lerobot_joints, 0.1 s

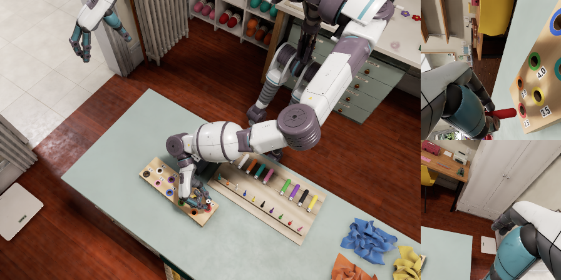R joints 95 46 -49 97 57 -104 47, 750 -291 586, -1 0 -100, 98 -20 -1, 119, tips 21 -13 152, 30 130 154, 6 130 155. L joints 91 12 -114 69 40 -103 67, 780 166 109, -24 76 -60, -94 -33 -4, 2, tips 23 -42 153, 24 -74 155, 9 -54 83. Torso joints 549. Base. Camera 1027 415 1242, -35 -33 -87, -70 72 1
{"right_j1.pos": 95.1, "right_j2.pos": 45.8, "right_j3.pos": -49.4, "right_j4.pos": 96.8, "right_j5.pos": 57.1, "right_j6.pos": -103.9, "right_j7.pos": 46.5, "right_grip.pos": 100, "right_thumb_x.pos": 21.4, "right_thumb_y.pos": -13.5, "right_thumb_z.pos": 151.9, "right_index_x.pos": 29.9, "right_index_y.pos": 129.6, "right_index_z.pos": 153.6, "right_middle_x.pos": 5.8, "right_middle_y.pos": 130.3, "right_middle_z.pos": 154.5, "left_j1.pos": 91.0, "left_j2.pos": 12.5, "left_j3.pos": -114.1, "left_j4.pos": 68.5, "left_j5.pos": 40.2, "left_j6.pos": -102.7, "left_j7.pos": 67.4, "left_grip.pos": 2, "left_thumb_x.pos": 22.8, "left_thumb_y.pos": -41.7, "left_thumb_z.pos": 152.8, "left_index_x.pos": 23.9, "left_index_y.pos": -74.2, "left_index_z.pos": 154.6, "left_middle_x.pos": 8.8, "left_middle_y.pos": -54.5, "left_middle_z.pos": 82.5, "t1.pos": 549.4, "forward.pos": 0.0, "left.pos": 0.0, "turn_left.pos": 0.0}

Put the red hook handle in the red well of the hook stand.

{"right_j1.pos": 95.1, "right_j2.pos": 45.8, "right_j3.pos": -49.4, "right_j4.pos": 96.7, "right_j5.pos": 57.1, "right_j6.pos": -103.8, "right_j7.pos": 46.5, "right_grip.pos": 100, "right_thumb_x.pos": 21.3, "right_thumb_y.pos": -13.4, "right_thumb_z.pos": 152.0, "right_index_x.pos": 30.0, "right_index_y.pos": 129.5, "right_index_z.pos": 153.6, "right_middle_x.pos": 5.7, "right_middle_y.pos": 130.2, "right_middle_z.pos": 154.5, "left_j1.pos": 90.6, "left_j2.pos": 12.0, "left_j3.pos": -114.4, "left_j4.pos": 67.5, "left_j5.pos": 40.0, "left_j6.pos": -102.6, "left_j7.pos": 67.2, "left_grip.pos": 0, "left_thumb_x.pos": 22.8, "left_thumb_y.pos": -45.0, "left_thumb_z.pos": 152.0, "left_index_x.pos": 24.2, "left_index_y.pos": -70.6, "left_index_z.pos": 153.7, "left_middle_x.pos": 8.8, "left_middle_y.pos": -54.5, "left_middle_z.pos": 83.0, "t1.pos": 549.4, "forward.pos": 0.0, "left.pos": 0.0, "turn_left.pos": 0.0}
